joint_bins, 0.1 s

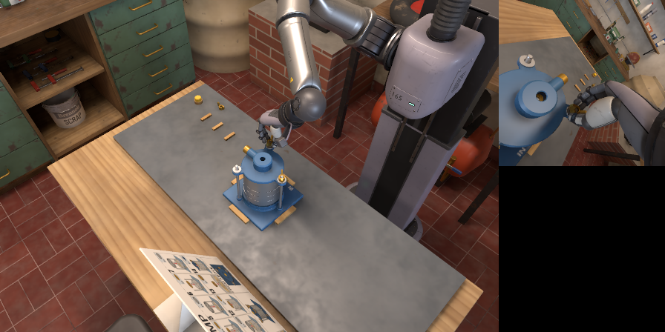R joints 131 30 49 105 -80 -98 146, 466 -166 1034, 0 0 -100, 5 -100 0, 15, tips 13 25 105, 20 52 105, 5 52 105, -8 36 47. Torso joints 783. Base. Camera 937 292 1755, -41 -47 -78, -73 68 -3

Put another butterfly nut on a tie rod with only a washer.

128 128 128 128 128 128 128 51 128 128 128 128 128 128 128 128 128 128 127 130 128 128 128 128
